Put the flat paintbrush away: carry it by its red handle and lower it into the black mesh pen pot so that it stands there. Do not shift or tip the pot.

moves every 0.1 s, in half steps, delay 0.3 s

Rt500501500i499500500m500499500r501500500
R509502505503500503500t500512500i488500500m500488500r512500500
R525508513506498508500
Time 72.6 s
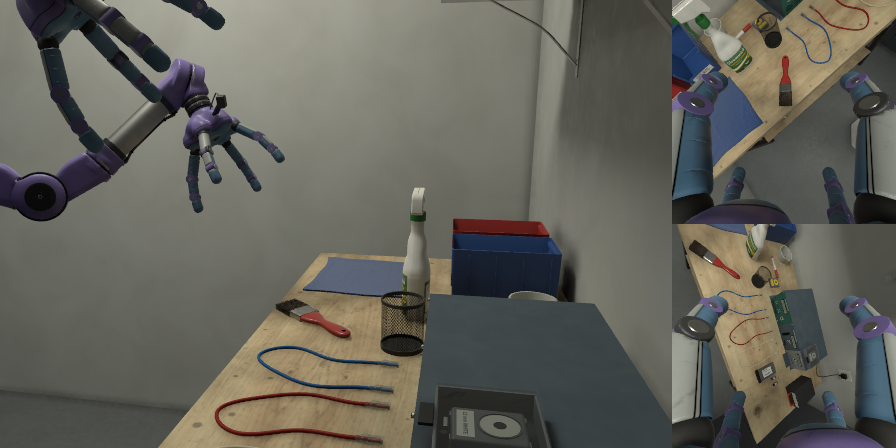C513 R439493442570571512532483407195t500390679i609500679m500609679r391500679 L443547574546582467475477406195t500610679i610500679m500390679r390500679

R545514521511496515500t500510499i489500499m500489499r511500499
R556518527515496518500t500506499i490500499m500490499r510500499
R571524531521494521500t500505500i489500500m500489500r511500500
R584530537525494526500t500506500i488500500m500488500r512500500
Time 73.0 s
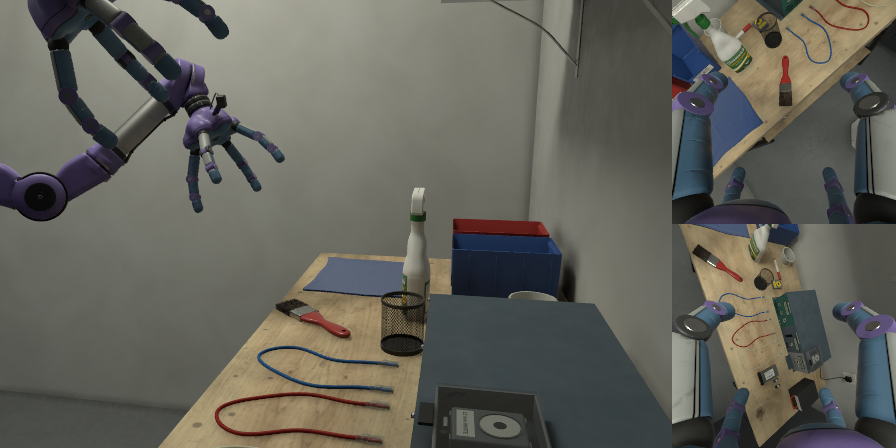C513 R443495444567573514534487407177t500402679i598500679m500598679r402500679 L443547574546582467475477406195t500610679i610500679m500390679r390500679

R595540541530492528500t500507500i487500500m500487500r513500500
R595544541532492527500t500508500i488500500m500488500r512500500
R594550539534492526500t500508500i488500500m500488500r512500500
R589552532535494524500t500509500i488500500m500488500r512500500
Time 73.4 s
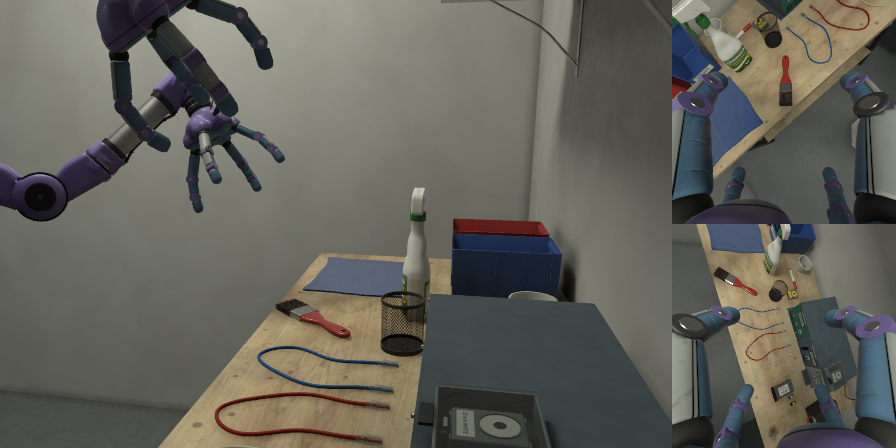C513 R458501451552581528538508408156t500409679i585500679m500585679r415500679 L443547574546582467475477406195t500610679i610500679m500390679r390500679

R581552529536496521500t500509500i488500500m500488500r512500500
R577558525537498518500t500510500i488500500m500488500r512500500
R572562523536498517500t500510500i488500500m500488500r512500500
R563564518538500516500t500512500i488500500m500488500r512500500
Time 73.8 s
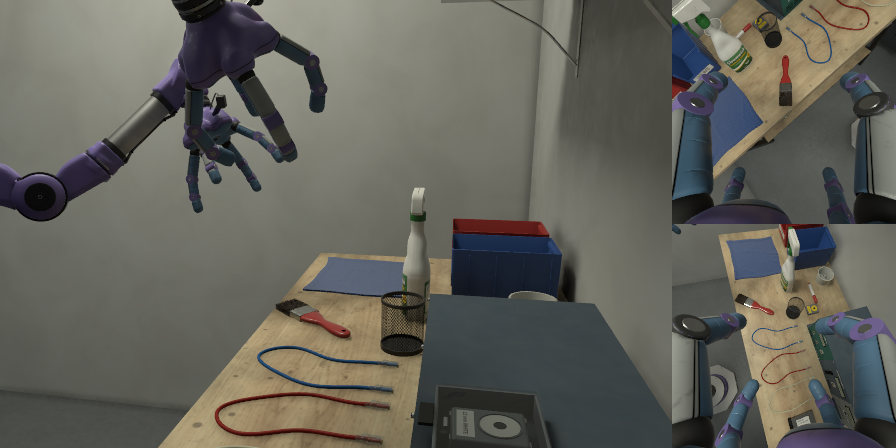C513 R476512459534579550538537415130t500420679i570500679m500570679r430500679 L442547574546582467475477406195t500610679i610500679m500390679r390500679

R558566511538502516500t500512500i488500500m500488500r512500500
R552570507539502513500t500512500i489500500m500489500r511500500
R542570505538504511500t500512500i495500500m500495500r505500500
R531568501535508510500t500512500i497500500m500497500r503500500
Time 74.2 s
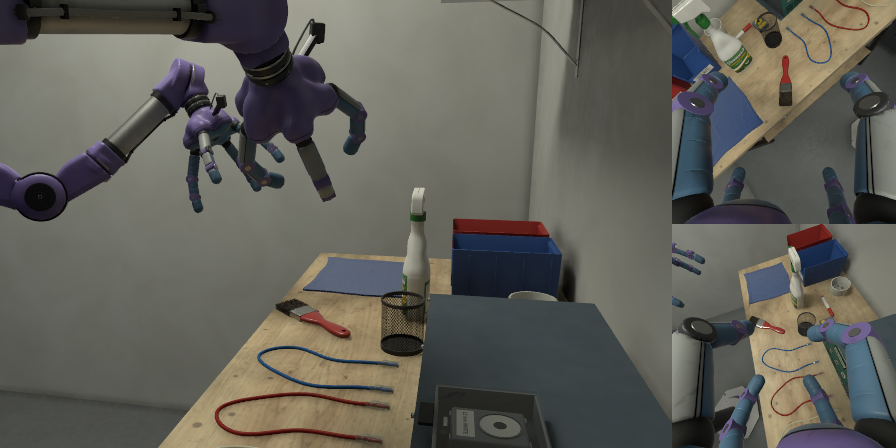C513 R490524464524567570532563429102t500434679i555500679m500555679r445500679 L443547574546582467475477406195t500610679i610500679m500390679r390500679

R524564500535508510500t500502500i496500499m500496499r504500499
R520562500535510509500t500510497i481500494m500481494r519500494
R515560504531512506500t500502499i497500499m500497499r503500499
R509556505531512506500t500512497i488500496m500488496r512500496
